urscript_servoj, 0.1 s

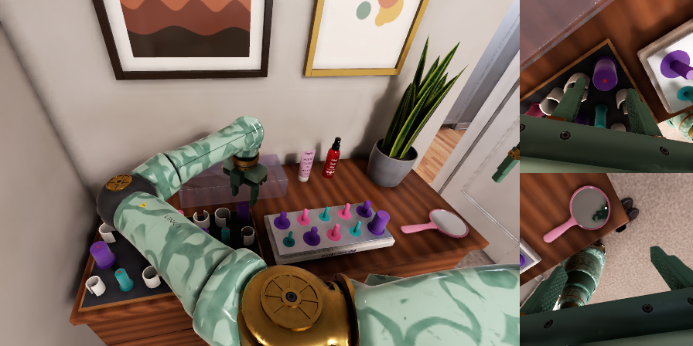R joints 100 55 -76 87 -141 140 159, 495 -355 250, 0 0 -100, 0 -100 0, 110. L joints 84 62 -79 103 122 -113 49, 460 342 113, 0 0 -100, -46 -89 0, 53. Torso joints 388. Base. Camera -56 275 638, 77 4 -64, 10 -99 6
servoj([1.7474, 0.9576, -1.3200, 1.5253, -2.4683, 2.4406, 2.7835]) # right
rq_move(0) # right
servoj([1.4686, 1.0834, -1.3825, 1.7899, 2.1362, -1.9702, 0.8605]) # left
rq_move(132) # left
set_torso([0.388])
set_base([0.000, 0.000, 0.0000])

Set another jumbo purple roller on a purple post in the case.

servoj([1.4413, 1.0832, -1.3816, 1.7863, 2.1001, -1.9406, 0.8418]) # left
set_base([0.000, 0.000, -0.0002])
